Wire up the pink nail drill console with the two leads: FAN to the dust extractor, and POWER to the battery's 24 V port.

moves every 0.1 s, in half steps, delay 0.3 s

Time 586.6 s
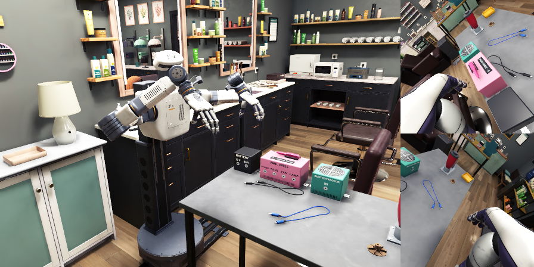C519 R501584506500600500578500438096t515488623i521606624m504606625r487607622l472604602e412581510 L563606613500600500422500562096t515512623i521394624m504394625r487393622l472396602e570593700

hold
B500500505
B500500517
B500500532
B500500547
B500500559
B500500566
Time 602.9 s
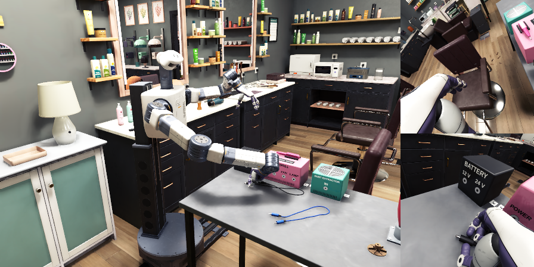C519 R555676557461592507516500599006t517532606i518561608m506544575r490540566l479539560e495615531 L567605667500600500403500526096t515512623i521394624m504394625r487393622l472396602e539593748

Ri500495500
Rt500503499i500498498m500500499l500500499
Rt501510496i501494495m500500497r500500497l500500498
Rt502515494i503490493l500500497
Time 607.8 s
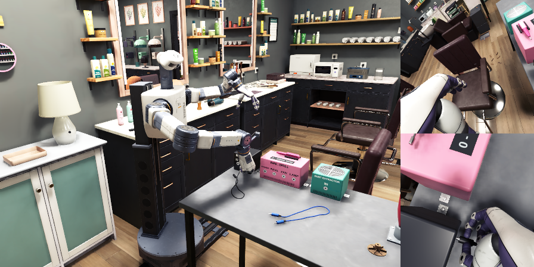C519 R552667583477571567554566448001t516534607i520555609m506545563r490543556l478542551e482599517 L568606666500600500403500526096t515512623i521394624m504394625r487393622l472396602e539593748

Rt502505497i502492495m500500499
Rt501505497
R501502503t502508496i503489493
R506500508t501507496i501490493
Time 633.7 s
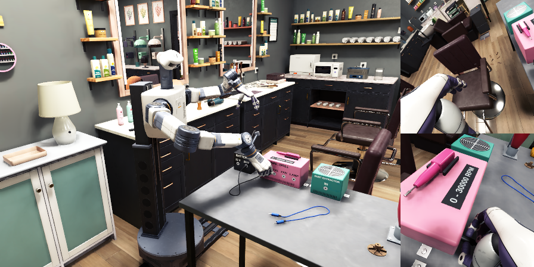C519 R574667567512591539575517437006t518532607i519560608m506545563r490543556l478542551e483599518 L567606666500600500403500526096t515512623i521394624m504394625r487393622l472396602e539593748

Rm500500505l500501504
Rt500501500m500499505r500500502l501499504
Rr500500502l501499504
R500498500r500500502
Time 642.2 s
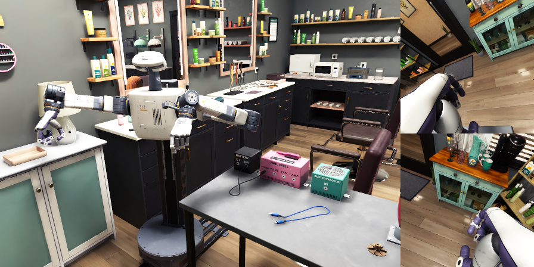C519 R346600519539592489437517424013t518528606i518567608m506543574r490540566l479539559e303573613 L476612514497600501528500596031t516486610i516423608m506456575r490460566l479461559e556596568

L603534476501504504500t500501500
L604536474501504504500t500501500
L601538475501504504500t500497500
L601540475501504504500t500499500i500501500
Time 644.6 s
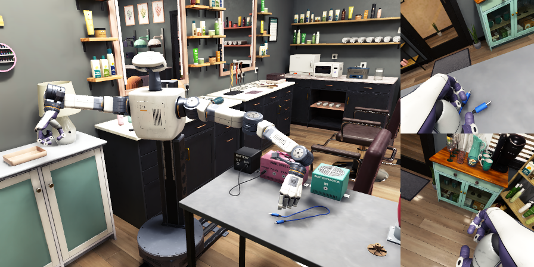C519 R346600519538592489437517424013t518528606i518567608m506543574r490540566l479539559e303573613 L575665490481598509543500590013t517473606i517433608m506457574r490460566l478461560e560602576

hold
hold
L501500498
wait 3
L494512500
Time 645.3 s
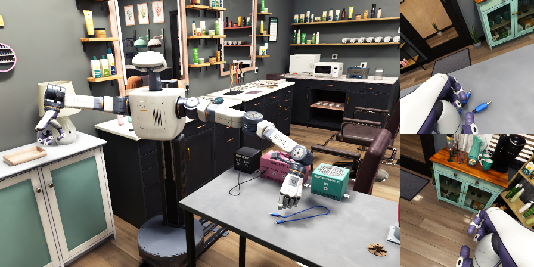C519 R346600519538592489437517424013t518528606i518567608m506543574r490540566l479539559e303573613 L576664490481598509543500590013t517473606i517433608m506457574r490460566l478461560e560603576

L487526502500496500500
L478546503500494500500
L477556505500492500500
L482552504500494500500
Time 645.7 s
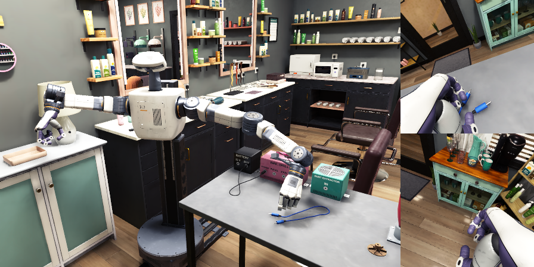C519 R346600519538592489437517424013t518528606i518567608m506543574r490540566l479539559e303573613 L574667489481598509542500591013t517473606i517433608m506457574r490460566l478461560e560603576

L491538501500496500500
L497520501
L500508500
hold
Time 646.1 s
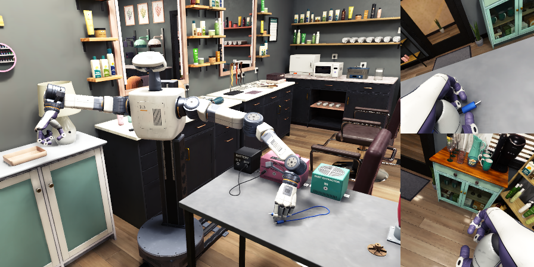C519 R346600519538592489437517424013t518528606i518567608m506543574r490540566l479539559e303573613 L571677490481598508538500592013t517473606i517433608m506457574r490460566l478461560e561605578

hold
L501502498
Lt500496501i500505501
L501502498500502500500
hold
L500502500t500497500i501505500
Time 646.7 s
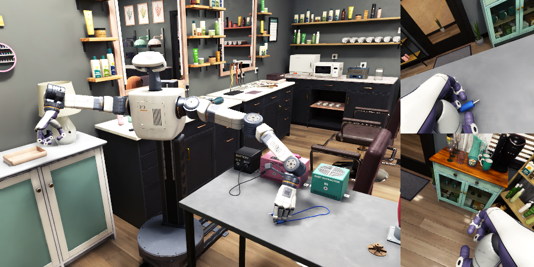C519 R346600519539592489437517424013t518528606i518567608m506543574r490540566l479539559e303573613 L571677490481598508538500593013t517473606i517433607m506457574r490460566l478461560e561606578

Li501506500
Lt500498500
Lt500498500i500505500
Lt500501499i500501499
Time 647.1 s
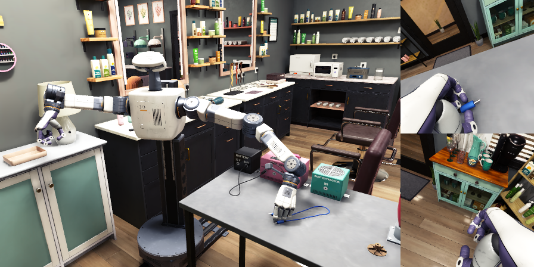C519 R346600519539592489437517424013t518528606i518567608m506543574r490540566l479539559e303573613 L571677490481598508538500592006t517469607i518438608m506457574r490460566l478461560e561606578

Lt501496498i501505497m500500499r500500498l501500499
Lt501491495i502510494m500500497r500500497l501500497
L500498500t502487494i503512493
L500488500501502498500t501488494m500500497r500500497l501500497
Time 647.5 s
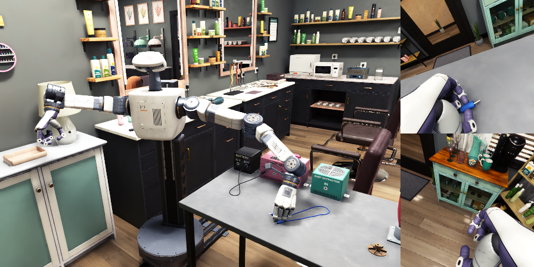C519 R346600519539592489437517424013t518528606i518567608m506543574r490540566l479539559e303573613 L571677490481598508538500592003t517468606i518443608m506457574r490460566l478461560e561606578

L499474504501506496500t501489495i502511494m500500497r500500497l501499497
L499460515503518491500t500493497i501507497m500500497
L500454525504532482500t501495498i501506498m500500497r500500497l500500498
L506454532506544475500m500500497l500500498
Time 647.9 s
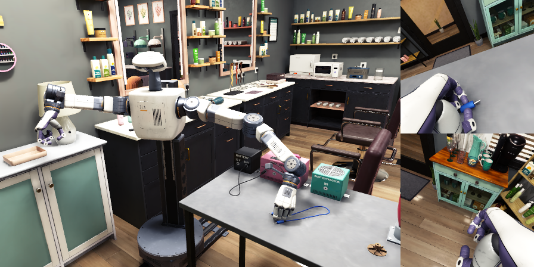C519 R346600519538592489437517424013t518528606i518567608m506543574r490540566l479539559e303573613 L571676490482598508540499592000t518465605i519444607m506456571r490460563l479461556e561605578

L516458533508550469500t501494497i501508496m500500497r500499497l500500498
L528464529508552469500t501492496i502509494m500500497r500499497l500499498
L542470525508554469500t501491495i502511493m500500497l500499498
L552478522511554468500t501492496i501509494m500499498r500499498
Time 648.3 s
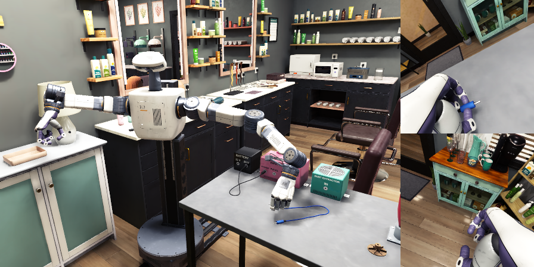C519 R346600519538592489437517424013t518528606i518567608m506543574r490540566l479539559e303573613 L572668495495599513556492582000t518465606i519444608m506456567r490460560l479460554e563601580

L556482521511554468500t501491496i500510494l500499499
L559484518509554467500t502490495i501511493m500499499r500499499
L559488518509554467500i502510494r499499499
L561494514509554467500i502511494r499498499e494492485
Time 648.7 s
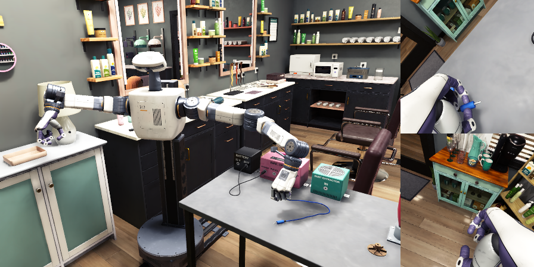C519 R346600519538592489437517424013t518528606i518567608m506543574r490540566l479539559e303573613 L582661501527595515580469551000t517465606i519444608m506456563r490459557l478459551e561599577

L563502513509554467500i501510494e497494491
L563508508508554469500t500495498i501506497e497496495
L561516506508554469500
L561522501509554467500
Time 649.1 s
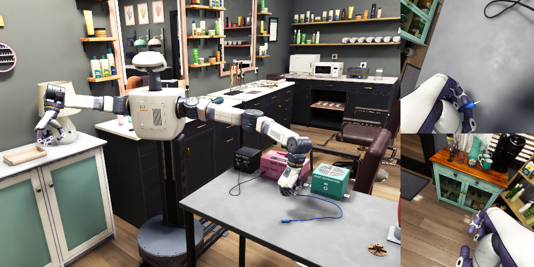C519 R346600519538592489437517424013t518528606i518567608m506543574r490540566l479539559e303573613 L594659504549587507584451521001t518465606i519444608m506455563r490457556l478458551e560598575

L559528499508554469500
L556528498508550471500t501493497i502508496
L549526498506542475500t501495497i501507496
L535518497504530480500t501493497i501508496
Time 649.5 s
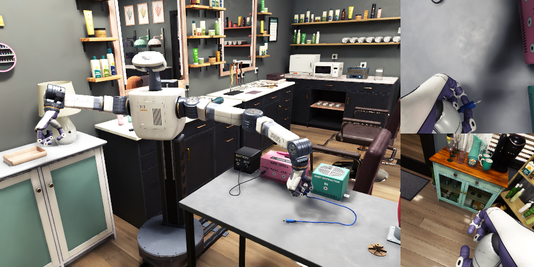C519 R346600519538592489437517424013t518528606i518567608m506543574r490540566l479539559e303573613 L608661504567574489572432487001t517466606i519444608m506455563r489457556l478458551e560598574

L524512498504520489500t501495497i501507496
L511506499502510494500t501495498
L504504501501504498500
L500500500
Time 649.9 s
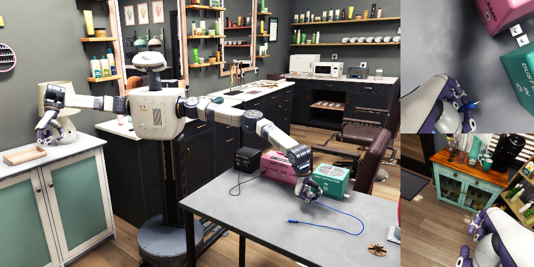C519 R346600519538592489437517424013t518528606i518567608m506543574r490540566l479539559e303573613 L619666503573561470550422463001t518466606i518444608m506455563r489457556l478458551e560600575

hold
hold
hold
L508500509
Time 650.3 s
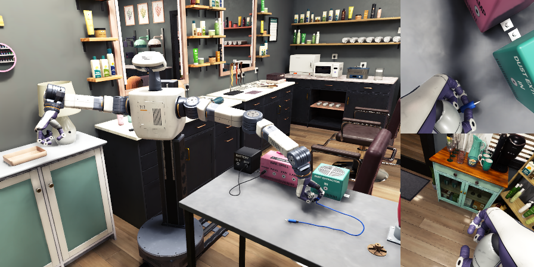C519 R346600519538592489437517424013t518528606i518567608m506543574r490540566l479539559e303573613 L620667503573560468548421461001t518466606i519444608m506455563r489457556l478458551e560600575

L515500520497500501500
L525500534495498503500
L532500542494498504500
L537500546494500504500
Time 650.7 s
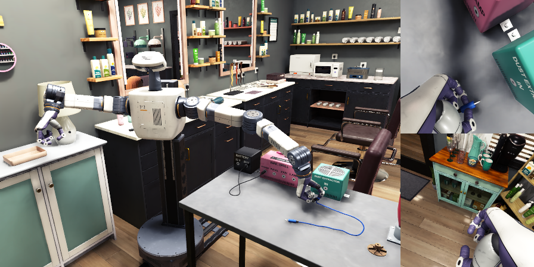C519 R346601518539592489437517424013t518528606i518567608m506543574r490540566l479539559e303573613 L620667503573560468548421461001t518466606i519444608m506455563r489457556l478458551e560600575

L536500544494500504500
L528500537
L520502528499500504500
L513500517499500502500
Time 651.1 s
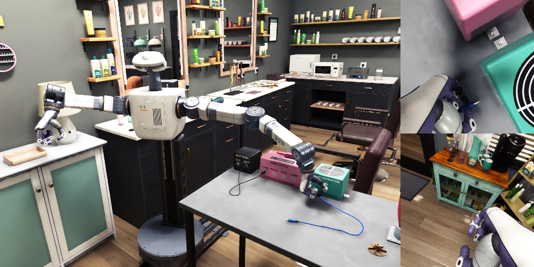C519 R346600519539592489437517424013t518528606i518567608m506543574r490540566l479539559e303573613 L628667513571561466551421465001t518466606i519444608m506455563r489457556l478458551e565597584

L509500511
L504500506
hold
hold
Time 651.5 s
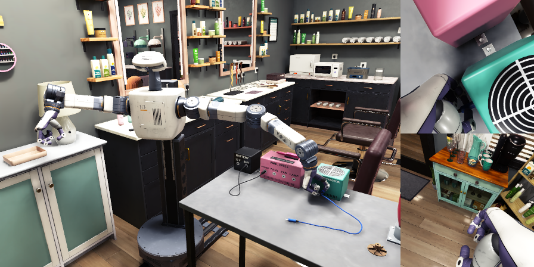C519 R346600519539592489437517424013t518528606i518567608m506543574r490540566l479539559e303573613 L631667517571562465552421466001t518466606i519444608m506455563r489457556l478458551e566596587

L506500506t501494497
L511500512
L512500515t501493497i501508495
L514498515t502491496i502510494
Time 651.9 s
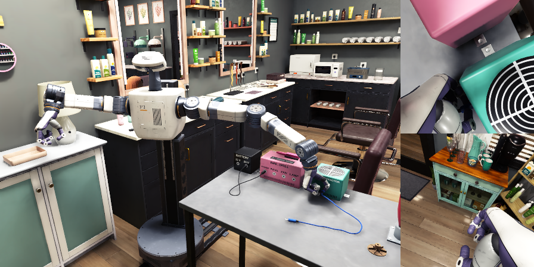C519 R346600519539592489437517424013t518528606i518567608m506543574r490540566l479539559e303573613 L631667517571562465552421466001t518466606i519444608m506455563r489457556l478458551e566596587

L515498518t502490495i502511493
L517498518t503488494i503513492
L517498518t503487493i501514490
Lt504486492i501515490
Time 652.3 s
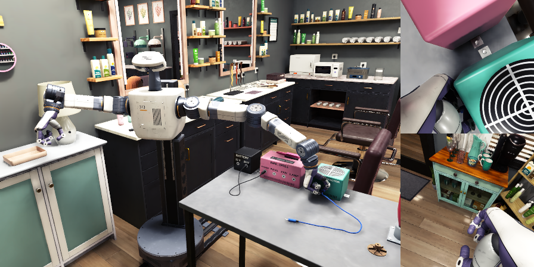C519 R346601518539592489437517425013t518528606i518567608m506543574r490540566l479539559e302573613 L633667519570562465552422466001t517465606i520444608m506455563r489457556l478458551e567596588

hold
hold
L508498509
L504500506
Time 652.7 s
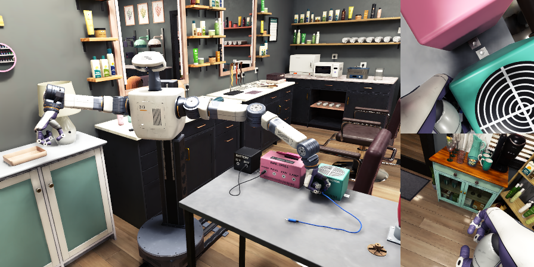C519 R346601518539592489437517425013t518528606i518567608m506543574r490540566l479539559e302573613 L634667520570562465552422466000t516465605i519444608m506455563r489457556l478458551e567595588

L501500503
L500500500
L498500499
L498500499
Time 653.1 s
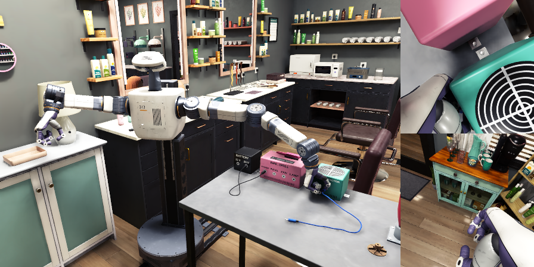C519 R346601518539592489437517424013t518528606i518567608m506543574r490540566l479539559e303573613 L633667520571562465552422466000t516465605i519445608m506455563r489457556l478458551e567595588

L498500499
hold
hold
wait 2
Lt502492497i502508496
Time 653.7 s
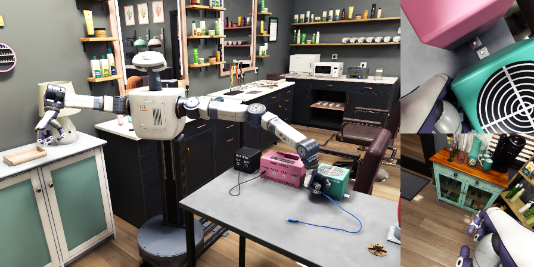C519 R346600519538592489437517424013t518528606i518567608m506543574r490540566l479539559e303573613 L633667519571562465552422466000t517465606i519445607m506455563r489457556l478458551e567596588

Lt499500500i500501500
Lt500502500i500498500
Lt500504500i499496499
Lt500509500i498490499m500501503r500501502l500501501
Li498489499m500501506r501504504l501503503
Lt500504500i499493500r500501505l501502505
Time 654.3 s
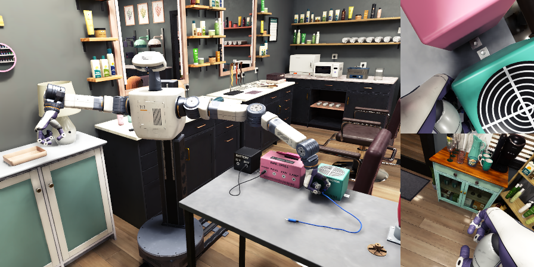C519 R346600519538592489437517424013t518528606i518567608m506543574r490540566l479539559e303573613 L633667519571562465552422466003t517467606i519443608m506455563r489457556l478458551e567596588

Lt501499500i500498500m500500506r500501503l501501503
Lt500498500m500500506r500500506l500500502
Ll500500502
Lr500501505
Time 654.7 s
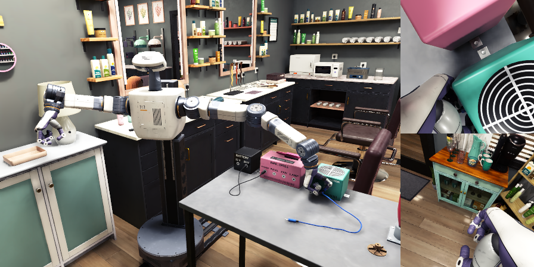C519 R346600519538592489437517424013t518528606i518567608m506543574r490540566l479539559e303573613 L633667519571562465552421466015t517474606i517433607m506456568r490459560l479461555e567596588

Lm500500501r500500502
L494496500499498502500l501500502
L483488501497494503500
L466478495496486507500
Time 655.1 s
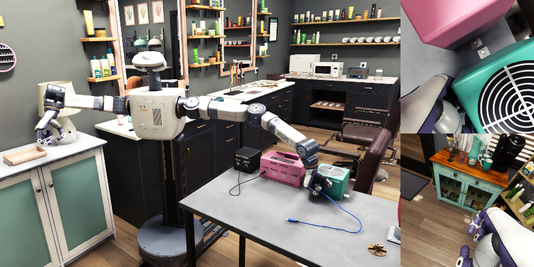C519 R346600519538592489437517424013t518528606i518567608m506543574r490540566l479539559e303573613 L633667519571562465552421466013t517473606i518433607m506456574r490460565l478461557e567596588

L450470485491476514500l500500501
L440470471487464521500l500500501
L442472459483454526500
L444476452482448530500
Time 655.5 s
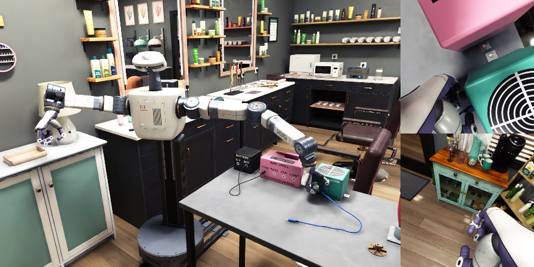C519 R346600519538592489437517424013t518528606i518567608m506543574r490540566l479539559e303573613 L628664519571563469557423471013t517473606i518433607m506457574r490460566l479461559e568594590

L446478448479446531500
L448484449479446531500
L451488450481446532500
L456496449481446532500
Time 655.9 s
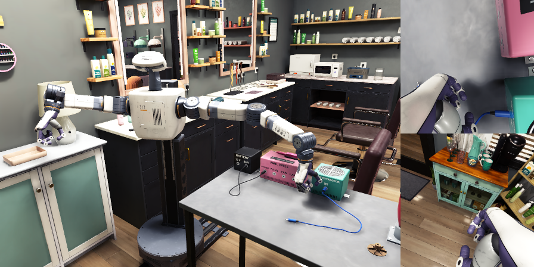C519 R346600518538592489437517424013t518528606i518567608m506543574r490540566l479539559e303573613 L614658510564575485576436507013t517473606i518433607m506457574r490460566l479461559e566595586

L459504446479446531500
L461510447479446531500
L463514447480446529500e492506485
L465520446480446529500e491510482
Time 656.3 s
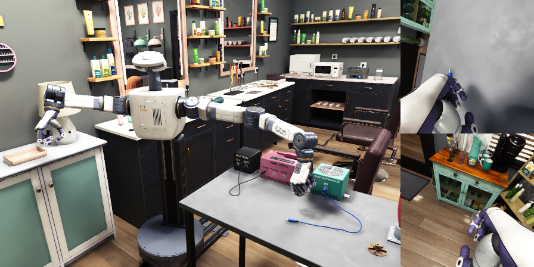C519 R346600519538592489437517424013t518528606i518567608m506543574r490540566l479539559e303573613 L604657500550587496578457545013t517473606i518433607m506457574r490460566l479461559e563597580

L468524445479446531500e491514484
L471528448480450529500
L474528451481456525500
L479522461485464520500
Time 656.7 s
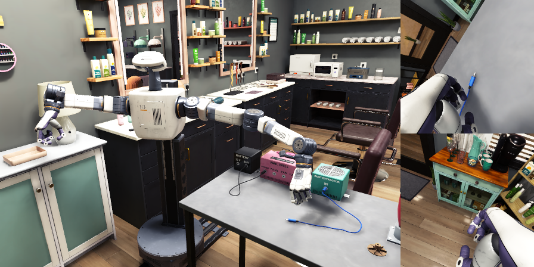C519 R346600519538592489437517424013t518528606i518567608m506543574r490540566l479539559e303573613 L597661490533594499564478574013t517473606i518433607m506457574r490460566l479461559e561599577

L486516474490474516500
L492510485495484509500
hold
hold
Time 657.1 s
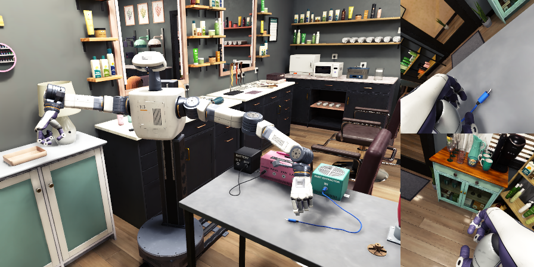C519 R346600519538592489437517424013t518528606i518567608m506543574r490540566l479539559e303573613 L591666481517598495541497591013t517473606i518433607m506457574r490460566l479461559e560602575

hold
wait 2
L494510500500498500500
L487520502498496499500
L480534504498494499500
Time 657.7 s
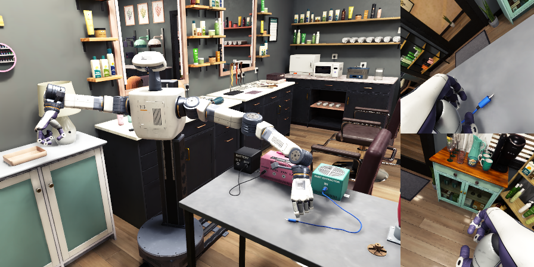C519 R346600519538592489437517424013t518528606i518567608m506543574r490540566l479539559e303573613 L591667479515599495537500593013t517473606i518433607m506457574r490460566l479461559e559603574

L478542503500494500500
L482542502500496500500
L492532499t500495500i500504500
L498518499
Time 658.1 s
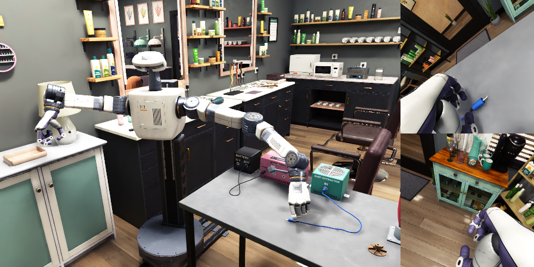C519 R346600519538592489437517424013t518528606i518567608m506543574r490540566l479539559e303573613 L587673480515599495533500594013t517473606i518433607m506457574r490460566l479461559e560604577

L498506499i500505500
Lt501498500i501504501
Li500504501
Lt500499500i500504501
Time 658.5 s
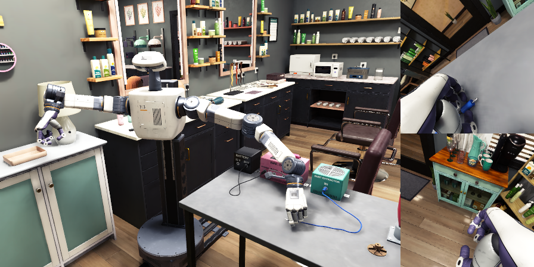C519 R346600519538592489437517424013t518528606i518567608m506543574r490540566l479539559e303573613 L586677480515599494533501595007t517469606i518436607m506457574r490460566l479461559e560606577

Lt500498500i500504500
Lt500497500i501505500
Lt500498500i500502500
Lt501496497i501504498m500500499r500500499l500500499
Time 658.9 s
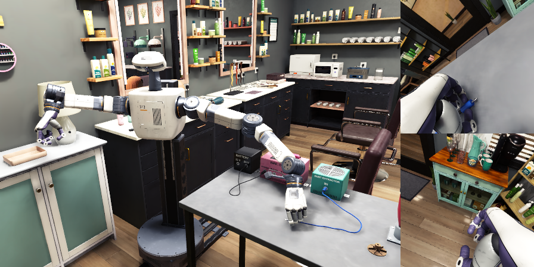C519 R346600519539592489437517424013t518528606i518567608m506543574r490540566l479539559e303573613 L586677480515599494533501595003t518467606i518441608m506457574r490460566l479461559e560606577

Lt501491495i501508495m500500497r500500497l500500497
Lt502487493i503512493l501500497
L500500500t501488494m500500497r500500497
L496490505500502500500t501488494i501512494m500500497r500500497l501499498
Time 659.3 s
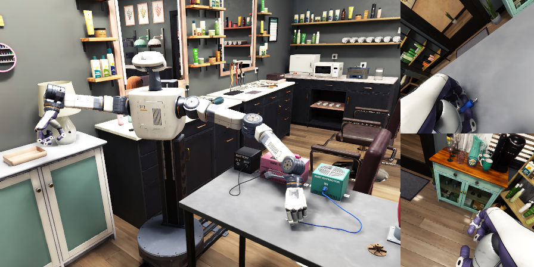C519 R346600519539592489437517424013t518528606i518567608m506543574r490540566l479539559e303573613 L586677480515599494533501595001t518466606i519442607m506457573r490460566l479461559e560606577

L490478509500506500500m500500497l501499498
L477470526500514500500t504488494i494510494m500500497r500500497l500500498
L460470544500524500500t504492497i494508496m500500497r500500497l500500498
L441480562500532500500t504496498i494505497m500500497l500500498
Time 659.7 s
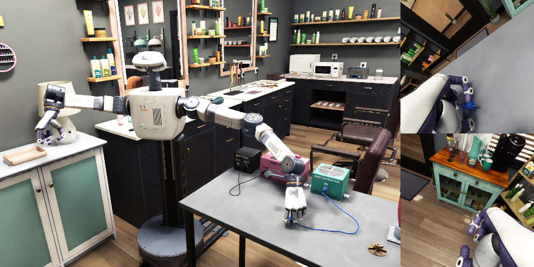C519 R346600518538592489437517424013t518528606i518567608m506543574r490540566l479539559e303573613 L585676481515599494533500594000t516463605i527445606m507456569r490460562l479460556e561605577

L429490573502538501500t504494497i496507495m500500497r500499497l500499498
L425496578501540503500t503492496i500509495m500500497l500499498
L425502578501540503500t502490495m500499498
L438514566501534503500t502488494i502510494r499499499l500499499
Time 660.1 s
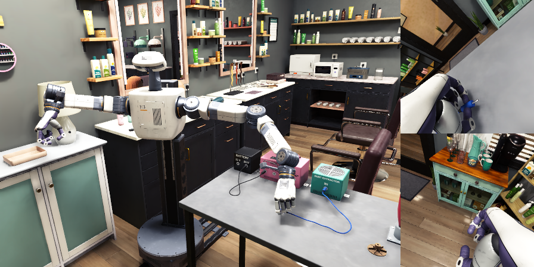C519 R346600519539592489437517424013t518528606i518567608m506543574r490540566l479539559e303573613 L574671492514599491553500585000t518465606i519443608m507456565r490460558l479460553e568595590

L451524551502528501500t502487493i503511493m500499499
L470530532500518500500i503512493r499499499
L484528516500510500500t501492496i500509495
L494518504t501498499i496503498
